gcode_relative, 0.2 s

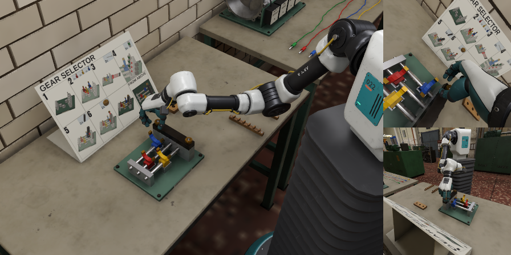R 501 -435 964, -1 0 -100, 73 -69 -1, 29, tips 18 25 125, 24 69 125, 6 69 125, -10 40 66, -21 39 60. Base. Camera 742 514 1954, -26 -65 -72, -93 36 1

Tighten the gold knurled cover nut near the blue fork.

G91 G1 X-7.4 Y-8.9 Z-0.9 A0.0 B0.2 C7.3 S28.6
M100 (thumb) -4.0 -2.9 0.8
M100 (base) 0.3 0.1 0.0
